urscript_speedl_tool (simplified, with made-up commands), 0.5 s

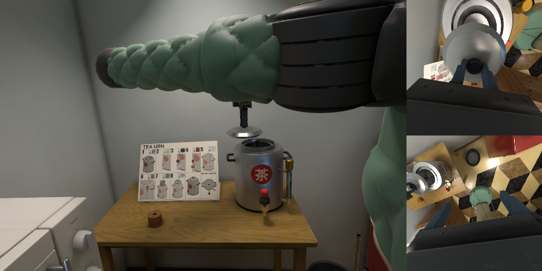R 552 -110 834, 0 100 0, 97 0 -26, 110. L 162 210 965, 0 100 0, 4 0 -100, 33. Base. Camera 595, -2 25 97, 100 8 0

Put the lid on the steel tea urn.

right: speedl(in_tool([0.001, 0.001, 0.000, 0.00, 0.00, 0.00]), a=5)
right: rq_move(0)
left: speedl(in_tool([0.104, -0.009, 0.035, 0.00, 0.00, 0.00]), a=5)
left: rq_move(254)
set_base([0.000, 0.000, 0.000])
